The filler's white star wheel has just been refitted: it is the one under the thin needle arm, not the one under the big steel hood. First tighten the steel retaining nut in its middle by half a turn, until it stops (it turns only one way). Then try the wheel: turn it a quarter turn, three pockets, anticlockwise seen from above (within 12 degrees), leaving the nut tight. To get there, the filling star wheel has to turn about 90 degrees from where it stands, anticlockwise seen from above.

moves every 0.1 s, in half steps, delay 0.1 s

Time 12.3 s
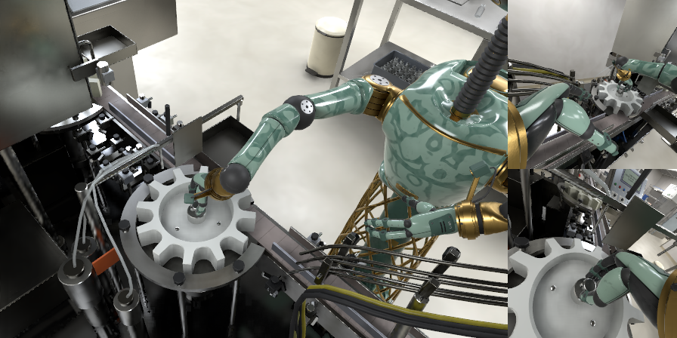C548 R483683385477596485470508595022t509521604i518556605m503556606e536634413 L576645359457558569581492558081t513510603i518411604m503411605e668616329

Rt502494501
Rt502496501i500505500m500506500
Rt502498500m500501500
hold
R505496505t501496500i500504500m500503500
R507480504502494500500t501488500i500512500m500512500
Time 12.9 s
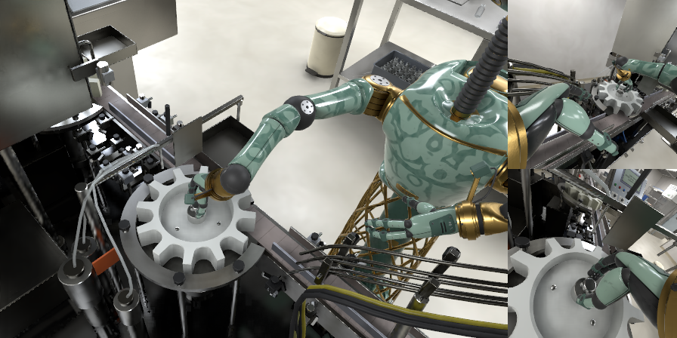C548 R484683385477596485470508595038t512514604i518565605m503565605e537634413 L576645358456558569581492558081t513510603i518411604m503411605e668616329

R510466502506482501500t501482500i500518500m500518500
R511464498509466504500
R514468493513454507500
R515474487513448507500
R515478485513444507500
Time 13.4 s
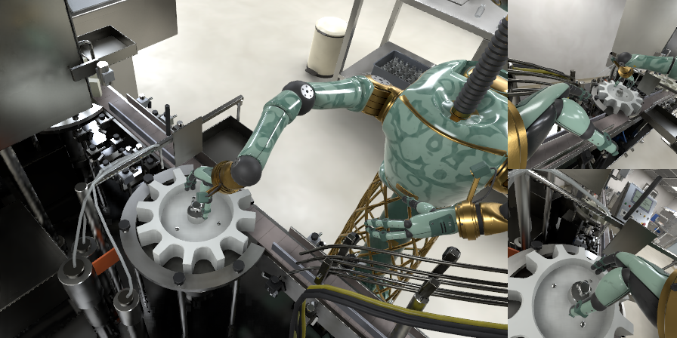C548 R485676383478596486448500586074t513496604i518583606m503583605e535626418 L576645358457558569581492558081t513510603i518411604m503411605e668616329

R516482483511444508500
R516486481508444512500
R516488481505444513500
R516490481503444513500
R517494479501446515500e491502533
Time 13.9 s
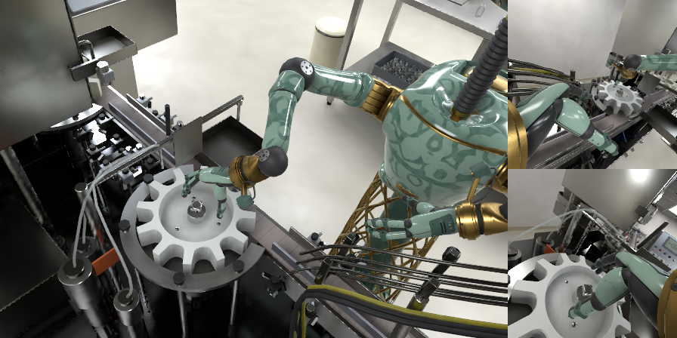C548 R489671378476596483413486547076t513495604i518583606m503583605e534619427 L576645358457558569581492558081t513510603i518411604m503411605e668616329

R517496479501446516500
R517498479500446520500
R517502477499448522500
R517506477499448524500
R515510477499448526500
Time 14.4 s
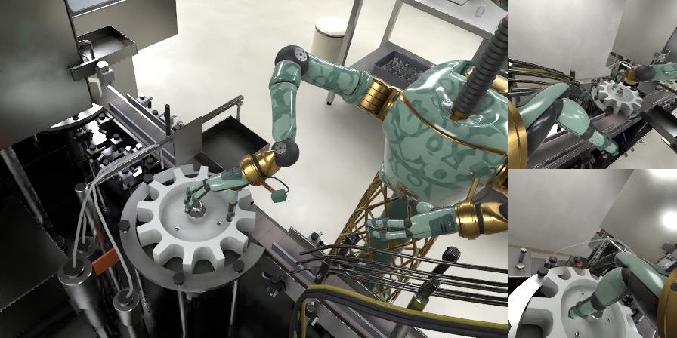C548 R492670371471591471405469499076t513495604i518583606m503583605e532620437 L576645359457558569581492558081t513510603i518411604m503411605e668616329

R516514475498450530500
R516516475497454532500
R513522476498458530500
R511528478498464528500
R508534479499474524500
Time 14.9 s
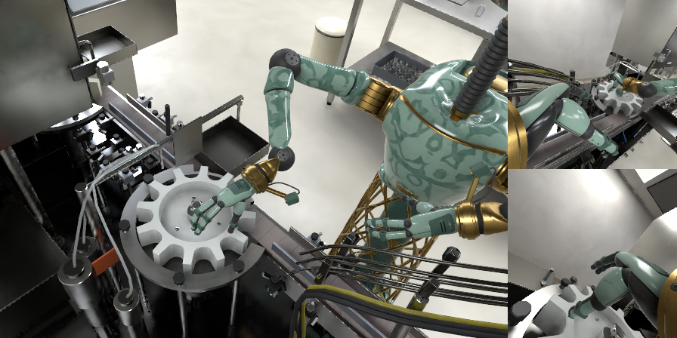C548 R495673364464583457424447463076t513495604i518583605m503583605e530626442 L576645359457558569581492558081t513510603i518411604m503411605e668616329

R506538483499482516500
R503536486498490508500
R502528492e497526485
R500514498e498518489
hold
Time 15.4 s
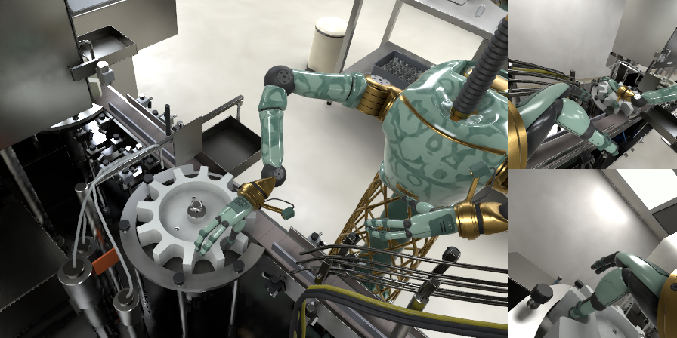C548 R496683358460576449441436451076t513495604i518583606m503583605e528635439 L576645358457558569581492558081t513510603i518411604m503411605e668616329

R504500503
hold
R505500503
R516498512502500502500
R528498524504498503500
